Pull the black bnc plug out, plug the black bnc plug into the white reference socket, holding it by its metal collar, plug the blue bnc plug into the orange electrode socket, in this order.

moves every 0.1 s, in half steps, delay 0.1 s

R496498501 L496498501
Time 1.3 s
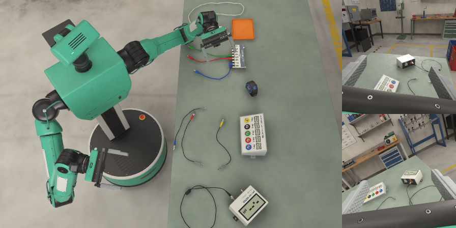C560 R435747327597508479478527406110e340825331 L534742448519506402404523483110e497810554

Le505506491
Le511518479
Le516524468
L498498501e516526462
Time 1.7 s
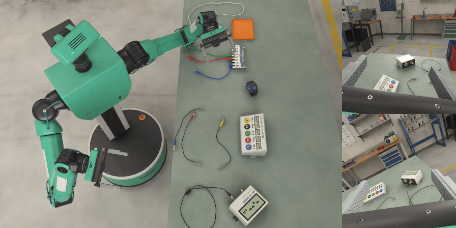C560 R435746327597508479478527406110e340825331 L534741447519507402404524483110e499813550

R500500500 Le517530459
R503498500 L503502500
L501498502500500500500
R501496504 L502500503
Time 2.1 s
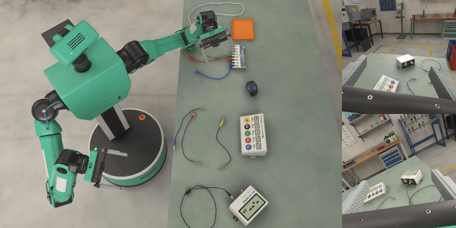C560 R434747327597508479478527406110e340825331 L533741447519507402404524483110e499813549

hold
L500498503
R498498501 L498498501
Le496490511
hold
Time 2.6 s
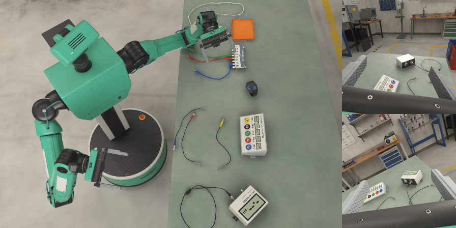C560 R435746327597508479478527406110e340825331 L533741447519507402404524483110e499812550

Le494486515
hold
hold
hold
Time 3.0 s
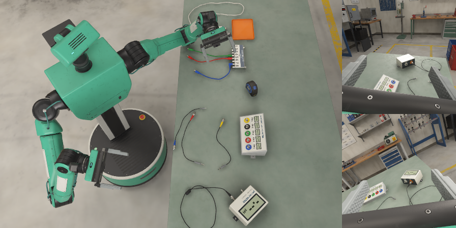C560 R435746327597508479478527406110e340824331 L534741447519507402404524483110e498811552

hold
R496496501 L496496501
R496486501e500488500 L496484501e500486500
R496470501e498472501 L496468501e500468500
R496454501e502458499 L496454501e502456499
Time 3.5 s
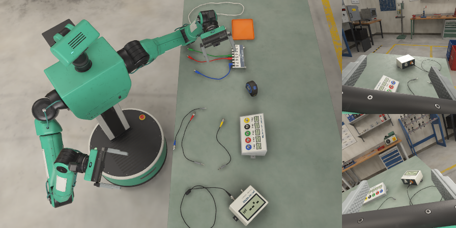C560 R435743327597508479478527406110e340821331 L534738447519507402404524483110e498808552

R496448501e505452496 L496448501e504452499
R497448500e505452496 L498448501e506450498
R497458500e500458500 L498456501e500456500
R498472501e495470506 L497470500e494466502
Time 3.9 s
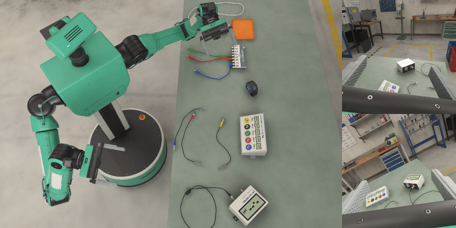C560 R435733327597508479478527406110e340811330 L534728447519507402404524483110e499798552

hold
R496496501
hold
hold
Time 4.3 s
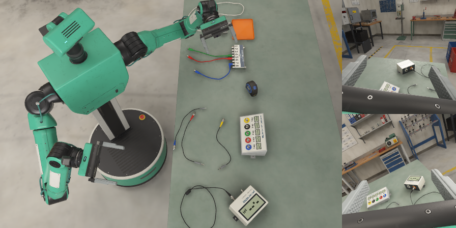C560 R435731327597508479478527406110e340809331 L534727447519507402404524483110e498796552

hold
R496498501 L504506456487500513460
L513516409474498528460
L517522388467498533460
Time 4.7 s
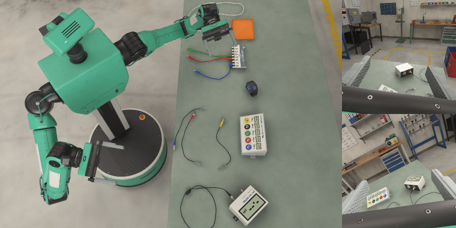C560 R435731327597508479477527406110e340809331 L535728438519500402403512481076e500794551

L517524388469498532460
L515526398473498531470
L511530403479498529500
L505532415488498524500e543462467
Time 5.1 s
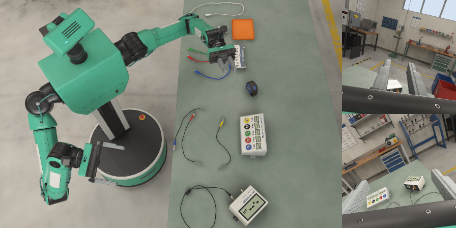C560 R435731327597508479478527406110e340809331 L539733418521487403403489480029e505787550

L501532429495500519500e539490452
L502532438497498520500e534508449
L501538436503498520500e533514442
L499542433509498518500
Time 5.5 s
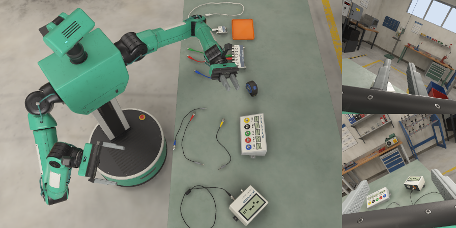C560 R435731327597508479477527406110e340809331 L541742400525488404406471480029e514784538

L498548428512498519500e530536424
L494558421519500521500e527548411
L491570413526500523500e526544399
L486578410531500524500
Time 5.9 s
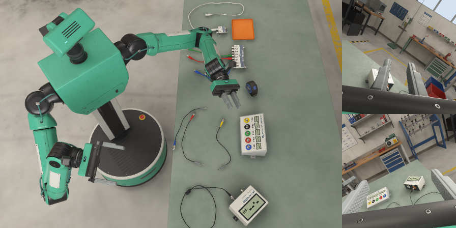C560 R435731327597508479477527406110e340809331 L541755383526505404412460474029e520792520

L484582414536502523500
L483584412538502523500
L482582415540502522500
L481582416540502522500
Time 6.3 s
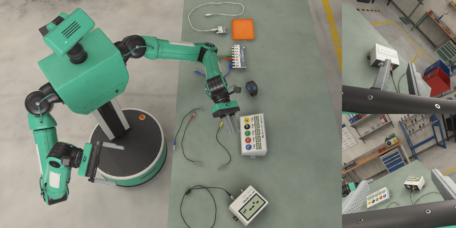C560 R435731327597508479477527406110e340809331 L538773364522535409419455463029e524797497

L482582418539502521500
L482580421539502521500
L483578422540502522500
L483578422537502522500
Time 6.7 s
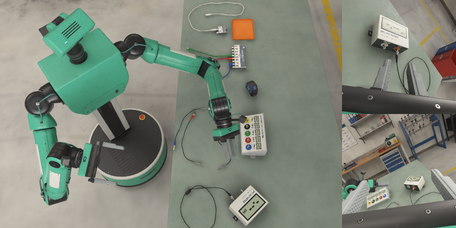C560 R435731327597508479477527406110e340809331 L535791346512563423425455451029e523798472

L483576425536502520500
L487572431529500515500
L491564439521500511500
L498560448512500506500
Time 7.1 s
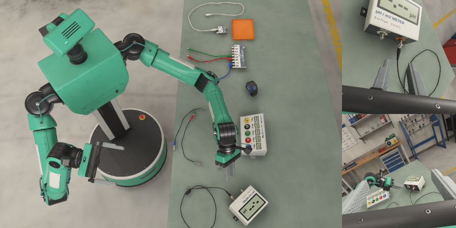C560 R435731327597508479477527406110e340809331 L532807330502579439430458442029e518795451

L503550458
L503532475
L502510493
hold
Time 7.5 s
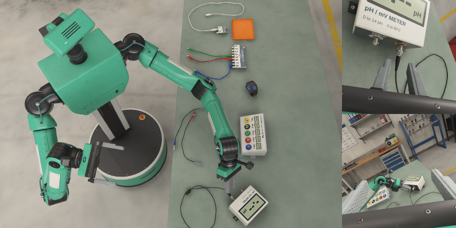C560 R435731327597508479478527406110e340809331 L533815324502580440430458441029e515796445

L500498503
hold
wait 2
L497496502
hold
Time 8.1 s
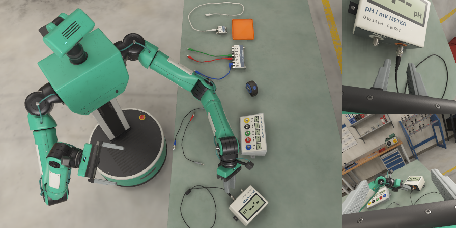C560 R435731327597508479478527406110e340809331 L533815324502580440431458441029e515796445

hold
hold
L501514489502502503500
L503530475506506508500
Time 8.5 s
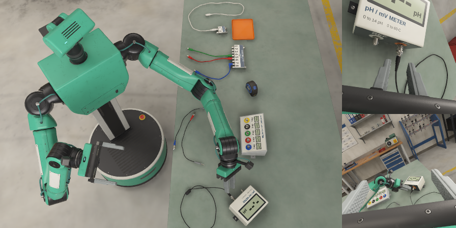C560 R435731327597508479478527406110e340809331 L533816323501581441431458442029e514796444

L502534470508506507500
L502528476505504504500
L499522486
L498516491
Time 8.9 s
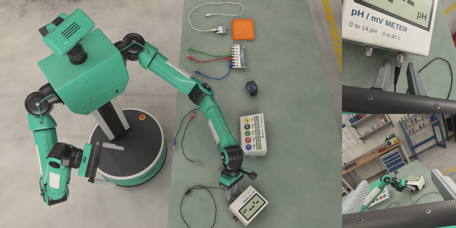C560 R435732327597508479478527406110e340809331 L534823317496583444430458442029e510794437

L498508494
L499502498
hold
L500498503500500500472
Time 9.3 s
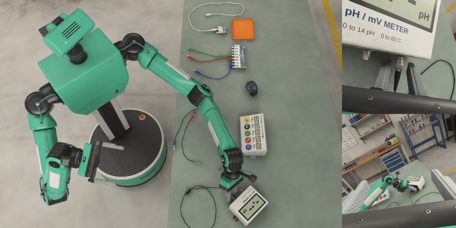C560 R435731327597508479478527406110e340809331 L534824316496583444430458442029e510794436

hold
hold
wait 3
L493496508
L488496514
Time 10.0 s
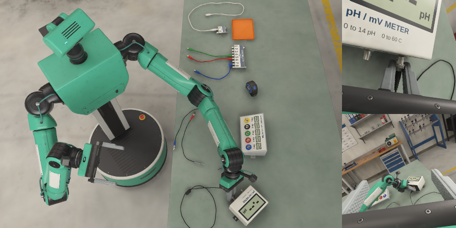C560 R435731327597508479478527406110e340809331 L534824316496583444430458442013e510795436

L483496523
L483496531
L503496536
L522498538
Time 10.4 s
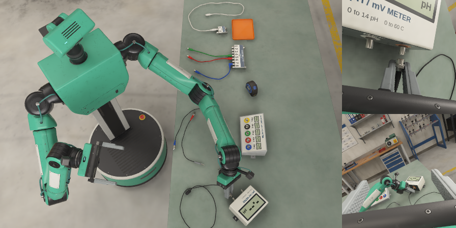C560 R434731327597508479478527406110e340809331 L531824321496583444430458442013e512797442

L536498540
L540498535
L533498517
L524498499
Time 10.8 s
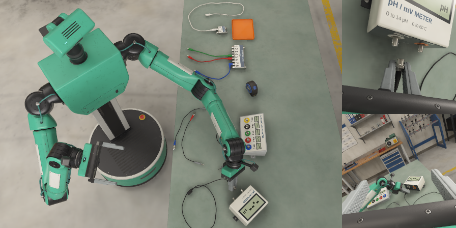C560 R435731327597508479478527406110e340809331 L539824329496583444430458442013e515797447

L512496493
hold
L498498501
hold
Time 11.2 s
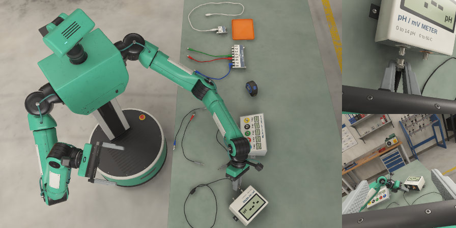C560 R435731327597508479478527406110e340809331 L542824327496583444430458442013e515796446

hold
L500498497
L504500495
L505498494
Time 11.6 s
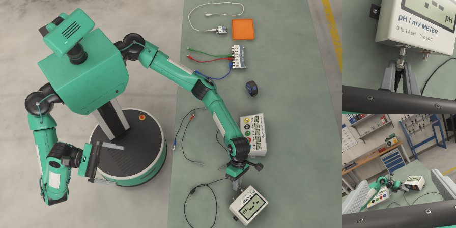C560 R435731327597508479478527406110e340809331 L542824327496583444430458442013e515795445

L505498494
L505496494
L507496492
L508496491
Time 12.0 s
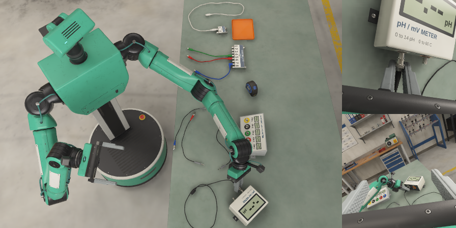C560 R435731327597508479478527406110e340809331 L543824325496583444430458442013e514794443

L508496491499500498500
L508496491
hold
hold
